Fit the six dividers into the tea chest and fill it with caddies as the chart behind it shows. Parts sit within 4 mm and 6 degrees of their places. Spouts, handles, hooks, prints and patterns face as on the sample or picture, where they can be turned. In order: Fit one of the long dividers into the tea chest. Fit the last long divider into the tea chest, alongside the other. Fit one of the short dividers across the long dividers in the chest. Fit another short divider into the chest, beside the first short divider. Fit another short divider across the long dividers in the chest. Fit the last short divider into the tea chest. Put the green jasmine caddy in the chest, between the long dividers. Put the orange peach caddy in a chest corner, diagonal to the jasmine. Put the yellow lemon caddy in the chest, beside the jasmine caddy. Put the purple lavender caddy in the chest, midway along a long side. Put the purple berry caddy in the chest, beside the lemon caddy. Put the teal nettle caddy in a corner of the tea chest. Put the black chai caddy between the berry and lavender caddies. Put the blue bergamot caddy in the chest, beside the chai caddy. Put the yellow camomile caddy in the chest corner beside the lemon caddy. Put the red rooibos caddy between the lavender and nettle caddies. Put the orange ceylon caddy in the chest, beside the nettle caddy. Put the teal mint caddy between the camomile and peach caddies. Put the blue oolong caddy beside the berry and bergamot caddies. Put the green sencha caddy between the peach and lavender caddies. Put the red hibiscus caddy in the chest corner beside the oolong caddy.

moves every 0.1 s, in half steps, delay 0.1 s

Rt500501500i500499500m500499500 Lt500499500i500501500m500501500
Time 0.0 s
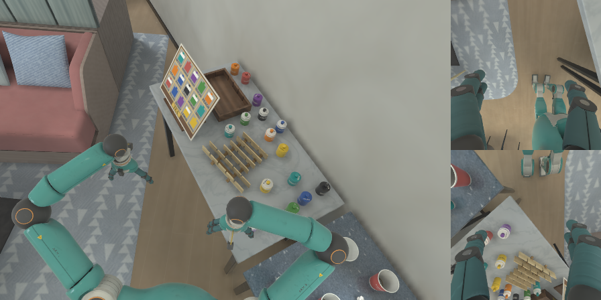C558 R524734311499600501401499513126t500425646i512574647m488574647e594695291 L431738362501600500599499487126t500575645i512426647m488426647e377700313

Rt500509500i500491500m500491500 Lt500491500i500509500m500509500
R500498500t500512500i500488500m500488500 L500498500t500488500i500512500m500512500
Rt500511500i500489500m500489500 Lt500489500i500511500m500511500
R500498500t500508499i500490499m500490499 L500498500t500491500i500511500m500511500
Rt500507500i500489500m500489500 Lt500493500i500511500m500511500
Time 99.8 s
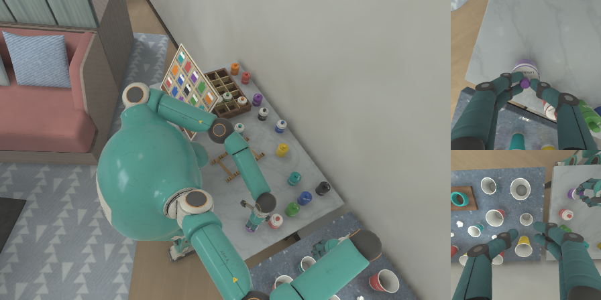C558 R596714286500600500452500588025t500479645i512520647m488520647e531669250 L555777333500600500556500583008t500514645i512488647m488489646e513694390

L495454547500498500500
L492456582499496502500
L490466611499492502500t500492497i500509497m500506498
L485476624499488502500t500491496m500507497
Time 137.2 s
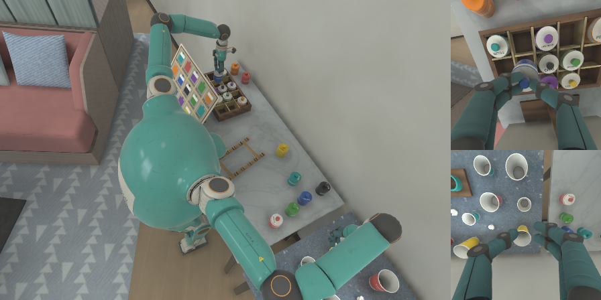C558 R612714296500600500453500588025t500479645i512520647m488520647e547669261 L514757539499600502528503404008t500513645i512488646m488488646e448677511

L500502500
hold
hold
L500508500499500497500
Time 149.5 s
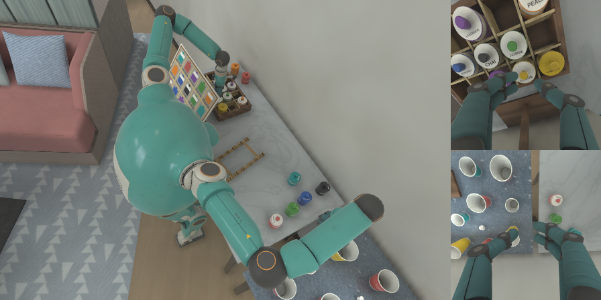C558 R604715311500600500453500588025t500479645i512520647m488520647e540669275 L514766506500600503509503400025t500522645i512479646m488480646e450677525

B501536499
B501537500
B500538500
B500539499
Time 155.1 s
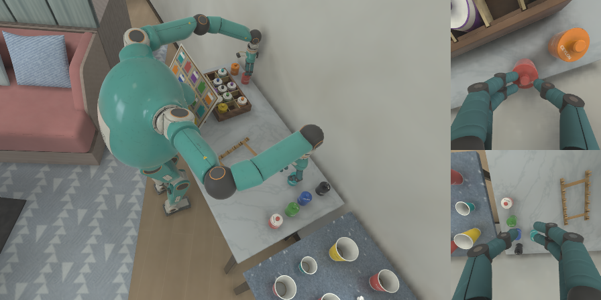C558 R576714363500600500453500589025t500479645i512520647m488520647e511669328 L557776561500600500492500600023t500520645i512480646m488481646e486698548

Lt500495500i500504500m500504500
Lt500495500i500504500m500504500
L500500500t500495500i500504500m500504500
Lt500495500i500504500m500504500
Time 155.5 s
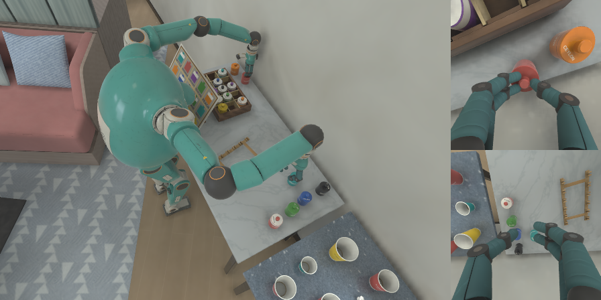C558 R576714363500600500453500589025t500479645i512520647m488520647e511669328 L557778561500600500492500600012t500514646i512485646m488485646e487699547

Lt500501500i500502500m500504500
Lt500497498i500502499m500502499
Lt500493497i500505498m500504498
Lt500488495i500507497m500506497
L502496501
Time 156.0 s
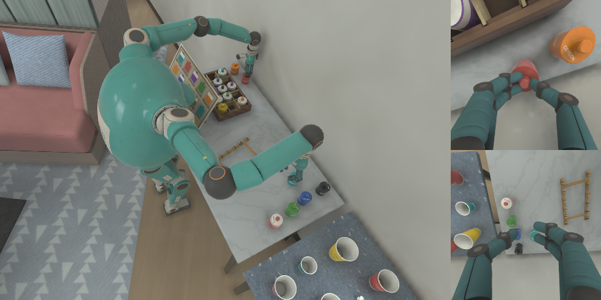C558 R576714363500600500453500589025t500479645i512520647m488520647e511669328 L557778561500600500492500600010t500514646i512486646m488487647e487699547

L500486500i500508497m500507497
L500476500500502500500
L494472499500510500500
L488474494500518500500
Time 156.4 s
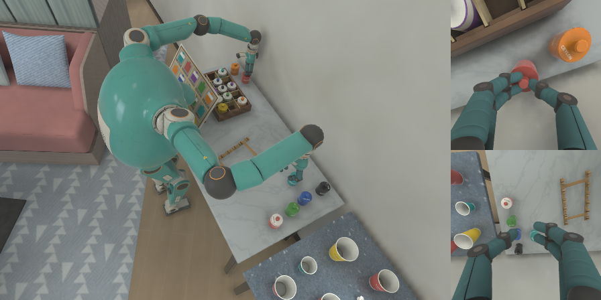C558 R576714363500600500453500588025t500479645i512520647m488520647e511669328 L557775561500600500492500600008t500512645i512487646m488487646e486698548

L484474492500530500500
L480476490500542500500e481466524
L478480491499554502500e479468523
L478480491497566501500e479474523
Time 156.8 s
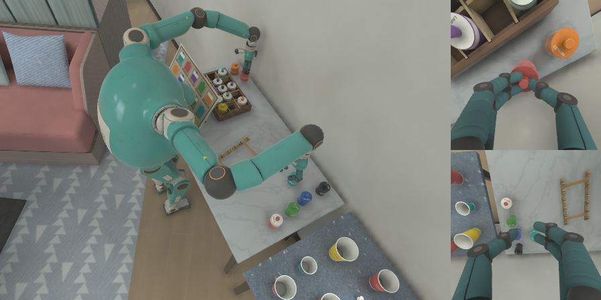C558 R576714363500600500453500589025t500479645i512520647m488520647e511669328 L554770559500600500514500599008t500512645i512487646m488487646e482691553

L479480489497574501500e477482522
L479476489499578502500
L476480490499582502500
L477482488499582502500
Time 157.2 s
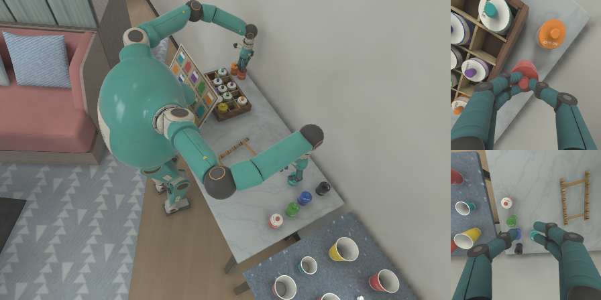C558 R576714363500600500453500588025t500479645i512520647m488520647e511669328 L549765557500600500562501578008t500512645i512487646m488487646e478686557

L479482489499582502500
L479482489499582502500
L476482490499582502500
L476480490499582502500
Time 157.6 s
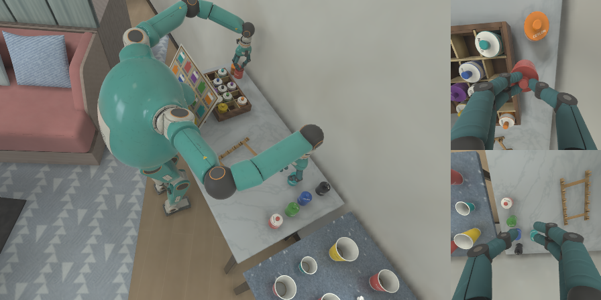C558 R576714363500600500453500589025t500479645i512520647m488520647e511669328 L545761555499600500596501529008t500512645i512487646m488487646e473684561

L477482488499582502500
L477482488499582502500
L476482490499582502500e481484510
L477484488499582502500
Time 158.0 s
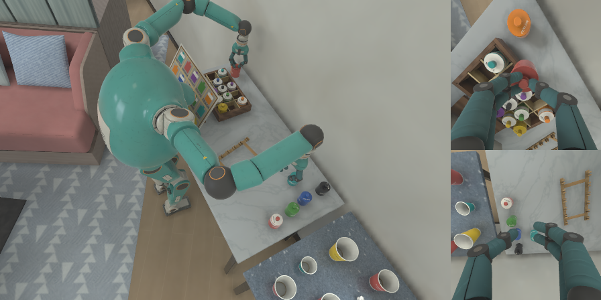C558 R576714363500600500453500589025t500479645i512520647m488520647e511669328 L540758553499600501597502476008t500512645i512487646m488487646e468682564

L475486487499582502500
L473488486499580502500
L474488489500572500500
L472490488500564500500
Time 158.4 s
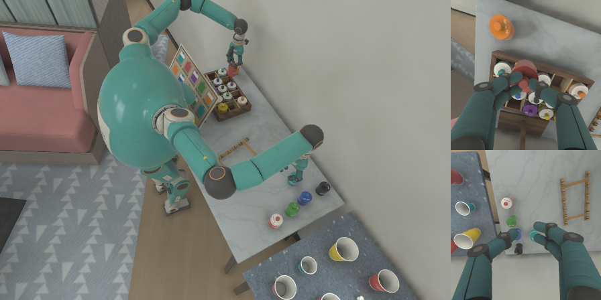C558 R576715363500600500453500589025t500479645i512520647m488520647e511669328 L534754550499600502560502420008t500512645i512487646m488487646e464679567

L471496487499552502500
L475502487499540502500
L484512492500526500500
L493522496500516500500
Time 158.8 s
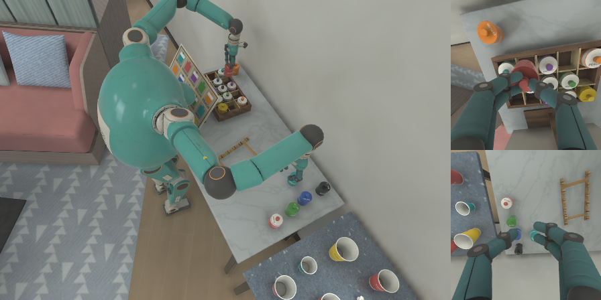C558 R576714363500600500453500588025t500479645i512520647m488520647e511669328 L529753548499600502528502404008t500512645i512487646m488487646e460679569

L496524498
L500518500500502500500
L500508500
hold
